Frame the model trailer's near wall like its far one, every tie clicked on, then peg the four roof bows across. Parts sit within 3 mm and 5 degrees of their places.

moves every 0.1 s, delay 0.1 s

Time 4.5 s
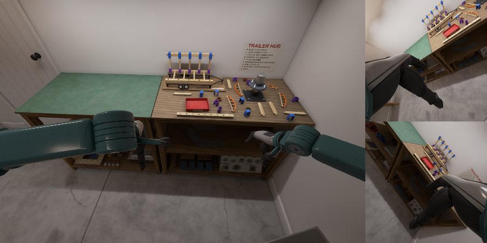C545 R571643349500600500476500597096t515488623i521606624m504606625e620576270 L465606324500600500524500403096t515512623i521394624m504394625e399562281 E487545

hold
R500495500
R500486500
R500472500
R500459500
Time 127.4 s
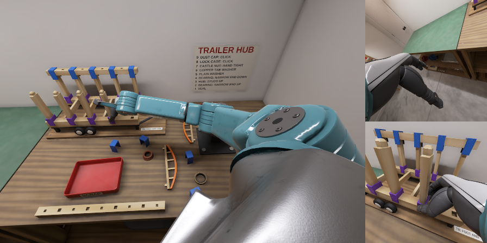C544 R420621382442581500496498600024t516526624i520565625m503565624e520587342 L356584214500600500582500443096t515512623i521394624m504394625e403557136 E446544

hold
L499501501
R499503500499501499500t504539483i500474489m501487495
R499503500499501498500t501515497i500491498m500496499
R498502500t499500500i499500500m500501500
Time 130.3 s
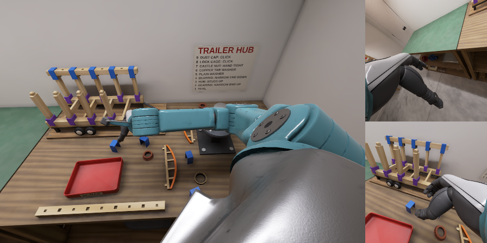C544 R441613351443582500498499600050t515515624i521580625m503579625e540587342 L356584214500600500582500443096t515512623i521394624m504394625e404557135 E446544

B500500499
B502503493
B505507481
R499500500 B508512468
B512517455
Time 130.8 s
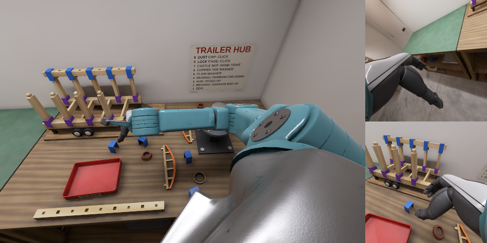C544 R441612351443582499497499600050t515515624i521580625m503579625e540587341 L356584214500600500582500443096t515512623i521394624m504394625e401557137 E446544

B515520445
B517523437
B519525431
B520526428
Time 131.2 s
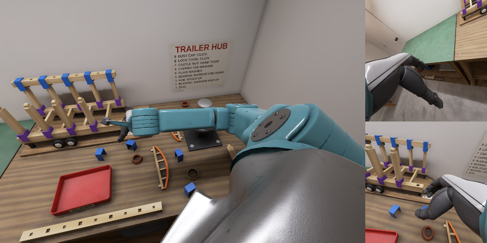C544 R441612351443582499497499600050t515515624i521580625m503579625e541587341 L356584214500600500582500443096t515512623i521394624m504394625e399557138 E446544

B520526427
B519525429
B518524434
B516521441
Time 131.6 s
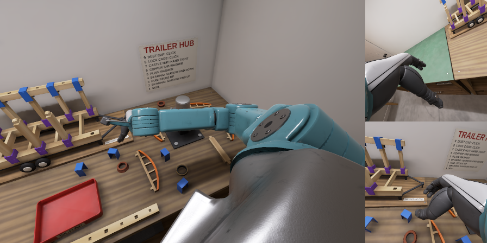C544 R441612351443582499497499600050t515515624i521580625m503579625e541587341 L357584214500600500582500443096t515512623i521394624m504394625e400557137 E446544

B513518450
B510514461
B507510473
B503505487
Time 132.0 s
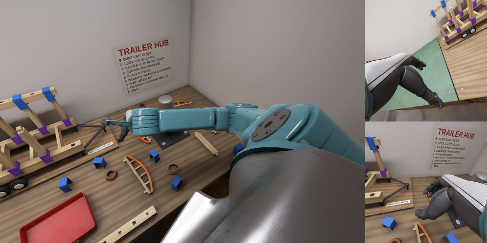C544 R441612351443582499497499600050t515515624i521580625m503579625e540587342 L357584214500600500582500443096t515512623i521394624m504394625e404557135 E446544

hold
hold
hold
hold
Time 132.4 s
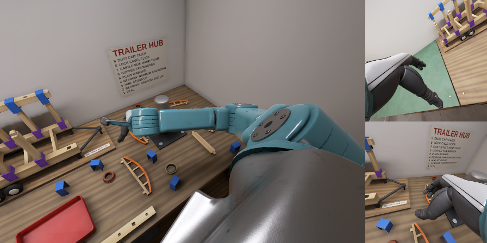C544 R441612351443582499497499600050t515515624i521580625m503579625e539587342 L356584214500600500582500443096t515512623i521394624m504394625e403557135 E446544

hold
hold
hold
E510500
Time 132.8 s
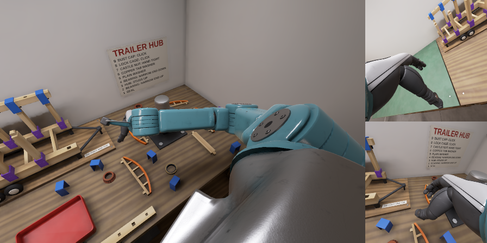C544 R441612351443582499497499600050t515515624i521580625m503579625e540587342 L356584214500600500582500443096t515512623i521394624m504394625e404557135 E446544

E534500
E567500
E597500
E613500
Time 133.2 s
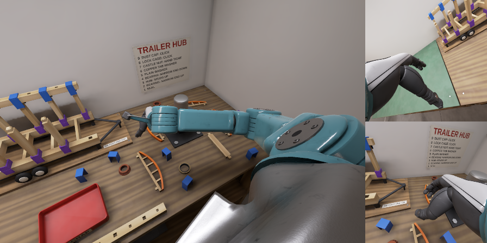C544 R471612361445582513521499598050t515515624i521580625m503579625e565587329 L357584248500600500566500425096t515512623i521394624m504394625e384557160 E459544

E612500
E592500
E559500
hold
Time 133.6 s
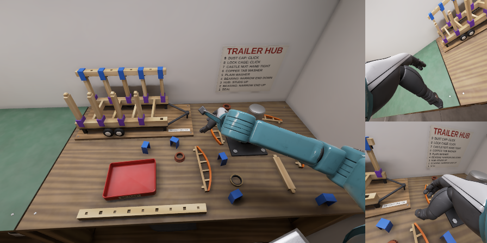C544 R523612361454582533557499582050t515515624i521580625m503579625e597587295 L374584301500600500532500405096t515512623i521394624m504394625e365557209 E482544

hold
hold
hold
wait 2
R501498495495498500500t500499500i500501500m501501500
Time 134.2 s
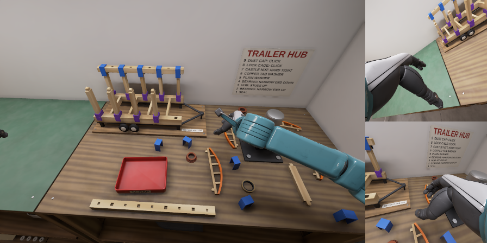C544 R532612359456582536562499578050t515515624i521580625m503579625e601587289 L379584309500600500526500403096t515512623i521394624m504394625e364557218 E486544

R503495488489495500500
R505491478479490500500
R507488469471486500500
R507486464466483500500
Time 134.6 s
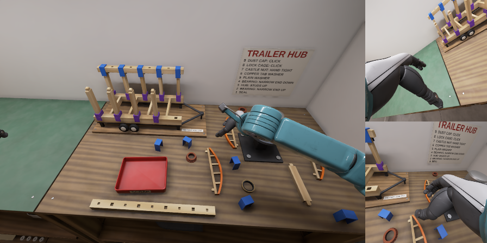C544 R533611353454587519557512582051t515514624i521580625m504580625e604583289 L379584309500600500526500403096t515512623i521394624m504394625e364557218 E486544

R508486462465482500500
R513484464468479503500
R519482468474476506500
R528479473483471512500
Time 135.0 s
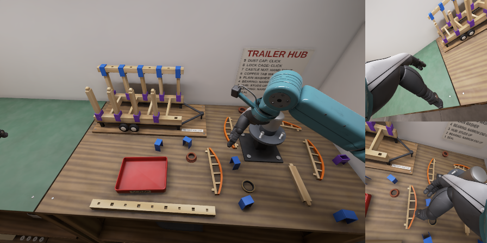C544 R538604333456580460530555578052t515514624i521580625m504580625e609573291 L379584309500600500526500403096t515512623i521394624m504394625e364557218 E486544

R536478478489468518500
R540477480493467522500
R540477482495467522500
R540481484500467521500
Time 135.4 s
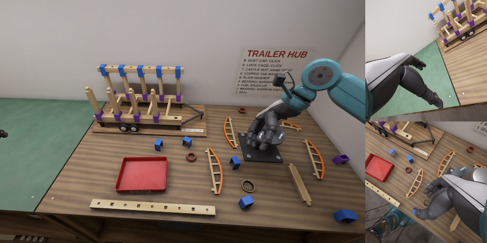C544 R551595324462564433486568572052t515514624i521580625m504580625e618565284 L379584309500600500526500403096t515512623i521394624m504394625e364556218 E486544

R541486487505468521500
R542494492512470520500
R543502496519472519500
R544506498523474519500e509489483
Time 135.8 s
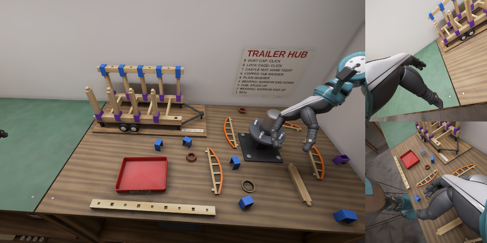C544 R572589318479562424432547557052t515514624i521580625m504580625e624557275 L379584309500600500526500403096t515512623i521394624m504394625e364557218 E486544

R544508498524474519500e504507485
R541515498525475516500e500520489
R536523499526476511500e499519490
R527537500528479504500e498523486
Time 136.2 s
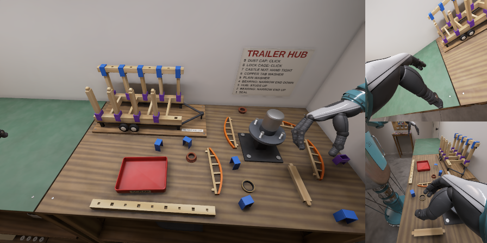C544 R588593319484579441409512540052t515514624i521580625m504580625e625560270 L379584309500600500526500403096t515512623i521394624m504394625e364556218 E486544

R519550501530482498500e496531480
R515558502531485495500e494535474
R513558503530487494500
R509551502523490495500
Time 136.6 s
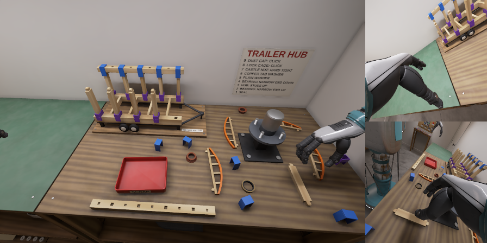C544 R599616321496598482401498514052t515514624i521580625m504580625e623576259 L379584309500600500526500403096t515512623i521394624m504394625e364557218 E486544

R505542501514494497500
R502529501507497499500
R501517501
R500507501
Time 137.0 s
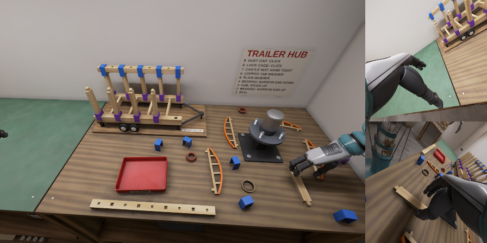C544 R601631322500600500400500506052t515514624i521580625m504580625e620582255 L379584309500600500526500403096t515512623i521394624m504394625e364557218 E486544

R500502500
hold
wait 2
R498503500t500505500i500495500m500496500
R496508500
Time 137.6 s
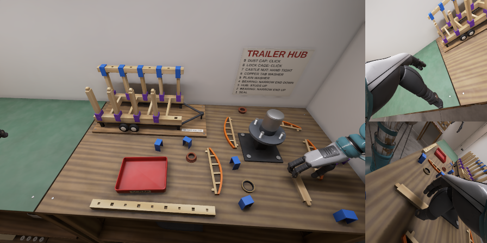C544 R601633322500600500400500506052t515514624i521580625m504580625e620583255 L379584309500600500526500403096t515512623i521394624m504394625e364557218 E486544

R495514501500501499500t500505500i500495500m500496500
R496517501t500504500i501495500m500496500
R498515500t500503500i501495500m500496500
R500511500t500503500i500495500m500496500
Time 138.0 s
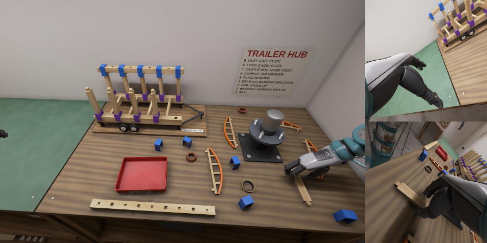C544 R599638323501600500400501507041t515519624i521574625m504575625e619584255 L379584309500600500526500403096t515512623i521394624m504394625e364557218 E486544

R500506500t500503500i500495500m500496500
Rt500503500i500495500m500496501
Rt500503500i500495500m500496501
Rt500504500i500494500m500496500
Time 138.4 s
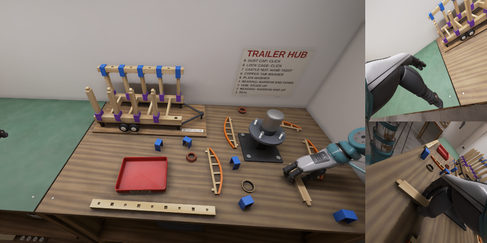C544 R599641323501600500400500507032t515522624i521569626m505570625e618586255 L379584309500600500526500403096t515512623i521394624m504394625e364557218 E486544

Ri500494500m500495500
Rt500504500i500494500m500495500
Rt500504500i500493499m500495500
Rt500499500i500492499m500495500
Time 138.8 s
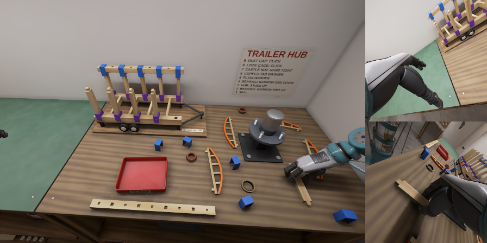C544 R599641323500600500400500507024t515526624i521565626m505565626e618586255 L379584309500600500526500403096t515512623i521394624m504394625e364557218 E486544

Rt500504499i499495499m500499499
Rt501513497i499492497m500497498
Rt502522494i499489496m500496498
R501502500t502522493i499487495m500494497
